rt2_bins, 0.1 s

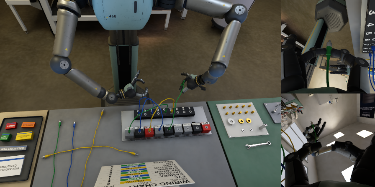R 318 128 167, -32 95 8, -91 -33 24, 28, tips 0 -24 129, 23 102 129, 0 22 131, -23 100 132. L 337 357 171, -41 -37 -83, 84 -50 -19, 7, tips 0 15 128, 23 -79 145, 0 -10 130, -23 -78 145. Base. Camera 974 -16 1049, -56 10 -83, 10 99 5

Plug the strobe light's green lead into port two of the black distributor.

0 128 110 125 119 122 130 198 128 128 128 128 128 128 128 128 128 128 128 128 133 138 118 123 122 126 255 128 128 129 128 128 128 128 129 127 128 128 128 128 128 128
